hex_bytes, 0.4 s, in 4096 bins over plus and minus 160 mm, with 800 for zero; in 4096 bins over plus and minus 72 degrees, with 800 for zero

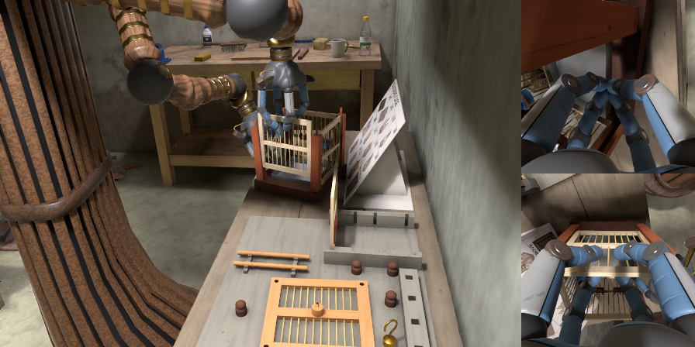R 38 438 1219, 0 100 0, -23 0 97, 29, tips 0 -25 179, 25 0 179, 0 24 179, -25 0 179. L 16 615 1344, 45 85 -28, -88 37 -30, 0, tips 0 11 177, 14 0 178, 1 -9 177, -13 0 179. Camera 673, -3 44 90, 100 7 0

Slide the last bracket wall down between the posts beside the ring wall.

7F97FF803800800800E5F8008428027BB8007FC8007BB7FE83F8007FE7F4808820800800800FFF8007F2806800800800800800800800800800
